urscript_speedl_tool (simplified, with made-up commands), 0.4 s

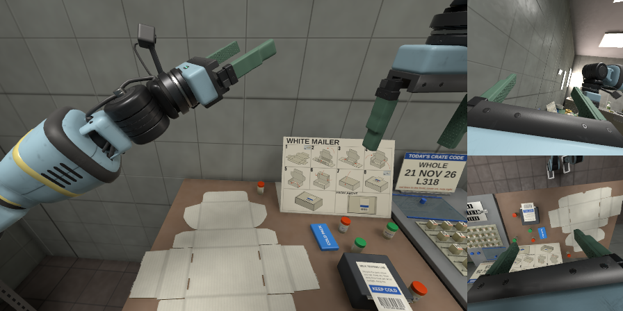R 261 127 256, 0 100 0, -100 0 -6, 110. L 23 15 374, 82 -42 39, 42 -3 -91, 110. Base. Head -4 31. Camera 1397, 0 52 86, 100 0 0

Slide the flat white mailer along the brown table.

right: speedl(in_tool([0.000, 0.000, 0.000, 0.00, 0.00, 0.00]), a=5)
right: rq_move(0)
left: speedl(in_tool([-0.001, -0.124, -0.066, 0.86, 0.00, -0.36]), a=5)
left: rq_move(0)
set_base([0.000, 0.000, 0.000])
set_head([0.00, 0.00])
